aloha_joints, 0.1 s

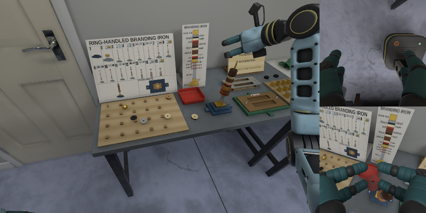R joints 44 44 4 102 60 -91 83, 586 -356 1081, 77 28 -57, 35 -94 1, 13, tips 19 -15 109, 19 14 109, -19 17 110, -19 -17 110. L joints 85 114 -105 143 -105 76 -59, 251 369 789, 0 0 -100, 0 -100 0, 112, tips 19 66 131, 19 -66 131, -19 -66 131, -19 66 131. Torso joints 599. Base. Head -12 45. Camera 132 -17 1302, 69 -15 -71, -21 -98 0
[1.478, 1.989, -1.836, 2.504, -1.832, 1.333, -1.029, 1.00, 0.019, 0.066, 0.131, 0.019, -0.066, 0.131, -0.019, -0.066, 0.131, -0.019, 0.066, 0.131, 0.773, 0.760, 0.077, 1.785, 1.046, -1.593, 1.452, 0.12, 0.019, -0.015, 0.109, 0.019, 0.014, 0.109, -0.019, 0.017, 0.110, -0.019, -0.017, 0.110, 0.599, 0.000, 0.000, 0.000, -0.208, 0.784]

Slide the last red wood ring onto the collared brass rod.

[1.478, 1.988, -1.836, 2.504, -1.833, 1.334, -1.028, 1.00, 0.019, 0.066, 0.131, 0.019, -0.066, 0.131, -0.019, -0.066, 0.131, -0.019, 0.066, 0.131, 0.751, 0.795, 0.137, 1.717, 1.088, -1.587, 1.362, 0.12, 0.019, -0.015, 0.109, 0.019, 0.014, 0.109, -0.019, 0.003, 0.100, -0.019, -0.003, 0.100, 0.599, 0.000, 0.000, 0.000, -0.207, 0.784]
